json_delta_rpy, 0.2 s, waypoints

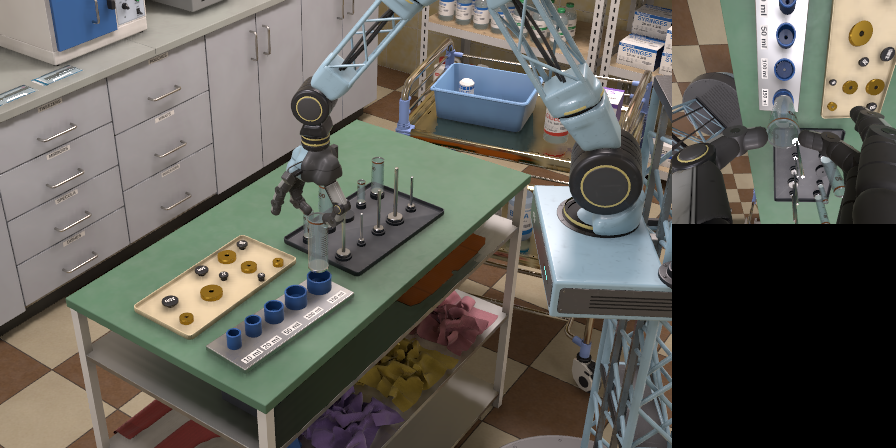R 634 -108 209, 0 0 -100, 80 -60 0, 36, tips 0 -32 158, 30 95 176, 0 28 161, -30 95 176. Camera 464 1643 1300, 6 -84 -53, -100 -7 0

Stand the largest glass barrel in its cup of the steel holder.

{"arm": {"position": {"x": 0.2, "y": -1.0, "z": -3.1}, "rotation": {"roll": 0.0, "pitch": 0.0, "yaw": -0.1}, "grip": 0.14, "thumb": {"thumb_x": 0.0, "thumb_y": 11.0, "thumb_z": -5.0}, "middle": {"middle_x": 0.0, "middle_y": -17.0, "middle_z": -8.0}}}
